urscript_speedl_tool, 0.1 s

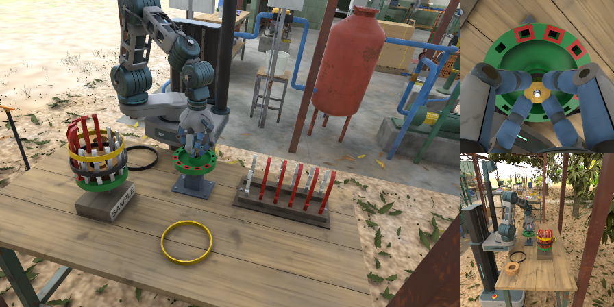R -64 543 809, 0 100 0, -96 0 26, 24, tips 0 -22 156, 22 0 156, 0 21 157, -22 0 156. Base. Camera 714, 6 56 83, 99 -10 0

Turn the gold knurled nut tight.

speedl(in_tool([0.000, 0.000, 0.000, 0.00, 0.00, 0.00]), a=5)
rq_move(240)
set_thumb([0.000, -0.075, 0.038])
set_index([0.111, 0.000, 0.080])
set_middle([0.000, 0.118, 0.079])
set_ring([-0.114, 0.000, 0.068])
set_base([0.000, 0.000, 0.00])
